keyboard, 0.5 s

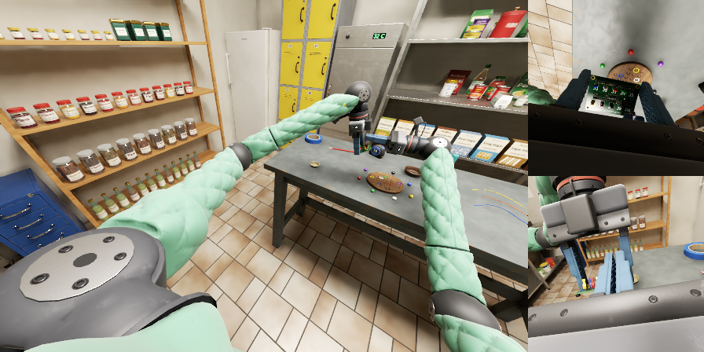R 424 303 669, -85 2 52, 52 -2 85, 3. L 392 345 658, 26 96 -14, 54 -2 84, 69. Camera 1322, 0 60 80, 100 1 0

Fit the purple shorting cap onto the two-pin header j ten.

R> f1 s1 e1 j2 x3 L> f1 x10
